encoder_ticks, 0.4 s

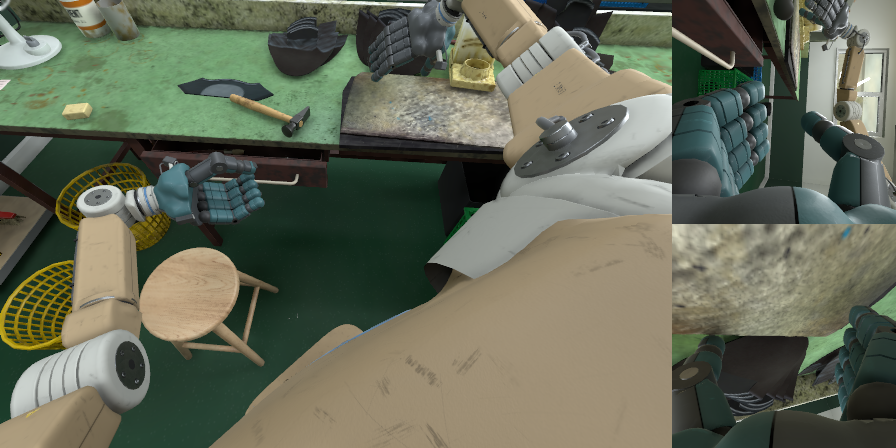R joints 33 67 45 -106 69 86, 602 -744 814, 52 1 -86, 43 86 27, 154, tips 0 -92 180, 43 88 184, 14 88 184, -14 88 184, -43 88 184. L joints 45 -4 48 82 -91 86, 538 -161 787, -28 -95 -15, -5 -14 99, 43, tips 0 36 180, 43 -33 184, 14 -33 184, -14 -33 184, -43 -33 184. Torso joints 387. Camera 95 -50 1269, 40 -34 -85, -65 -76 0
2421,2808,2557,838,2836,3029,154,0,-92,180,43,88,184,14,88,184,-14,88,184,-43,88,184,2563,2000,2591,2985,1017,3028,43,0,36,180,43,-33,184,14,-33,184,-14,-33,184,-43,-33,184,387

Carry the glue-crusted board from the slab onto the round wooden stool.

2412,2809,2565,847,2836,3036,155,0,-92,181,43,89,184,14,89,184,-14,89,184,-43,89,184,2564,1999,2590,2984,1018,3028,44,0,35,180,43,-33,184,14,-33,184,-14,-33,184,-43,-33,184,387
